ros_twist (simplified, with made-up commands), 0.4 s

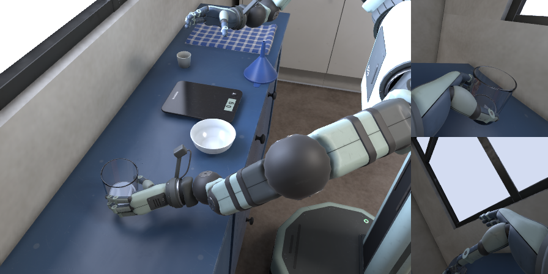R 542 -39 1066, 1 100 -2, 96 0 28, 81, tips 13 -10 103, 18 89 104, 3 90 105, -11 90 102. L 625 352 843, 86 -38 -33, -41 -91 -2, 66, tips 12 0 105, 17 -79 106, 3 -78 105, -11 -75 102. Camera 292 802 1482, 22 -71 -68, -96 -29 -1

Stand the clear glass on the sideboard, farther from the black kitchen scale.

right_twist: {linear: {x: 0.000, y: -0.001, z: 0.000}, angular: {x: 0.00, y: 0.00, z: 0.00}}
right_gripper: {position: 0.081}
right_thumb: {thumb_x: 0.000, thumb_y: 0.000, thumb_z: 0.000}
right_index: {index_x: 0.000, index_y: 0.000, index_z: 0.000}
right_middle: {middle_x: 0.000, middle_y: 0.000, middle_z: 0.000}
right_ring: {ring_x: 0.000, ring_y: 0.000, ring_z: 0.000}
left_twist: {linear: {x: 0.001, y: 0.001, z: -0.003}, angular: {x: 0.00, y: 0.00, z: 0.00}}
left_gripper: {position: 0.051}
left_thumb: {thumb_x: 0.000, thumb_y: 0.000, thumb_z: 0.000}
left_index: {index_x: 0.000, index_y: 0.000, index_z: 0.000}
left_middle: {middle_x: 0.000, middle_y: 0.000, middle_z: 0.000}
left_ring: {ring_x: 0.000, ring_y: -0.004, ring_z: 0.002}
